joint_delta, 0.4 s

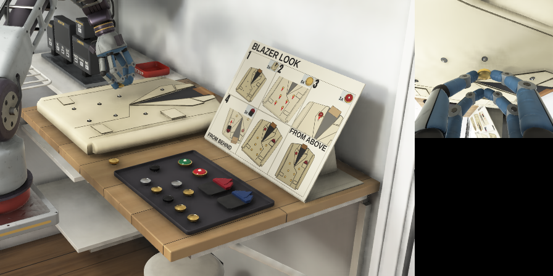R joints -47 58 58 -23 78 35, 820 436 92, 14 -42 -90, 94 34 -1, 19, tips 18 -17 146, 18 19 146, -18 5 145, -18 -5 145. Torso joints 399. Camera -33 -1248 744, 52 75 -40, 83 -56 3

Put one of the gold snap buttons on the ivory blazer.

R498508487500502500486t500504499i500493498m500494498r500506498
